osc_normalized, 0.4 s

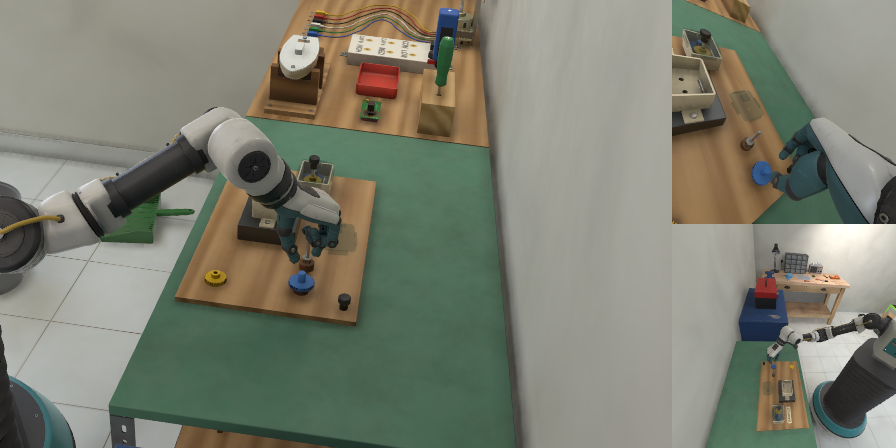R 561 -469 84, 4 0 -100, 100 1 4, 10, tips 15 29 125, 15 64 126, 6 44 75, -10 40 66, -21 39 59. Base. Camera 52 -1354 791, 45 71 -54, 87 -48 9

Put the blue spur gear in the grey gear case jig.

[-0.008, 0.003, -0.183, 0.000, 0.001, -0.014, 0.79, 0.000, 0.000, 0.000, 0.000, 0.000, 0.000, 0.000, 0.000, 0.000, 0.000, 0.000, 0.000, 0.000, 0.000, 0.000, 0.000, 0.000, 0.000]
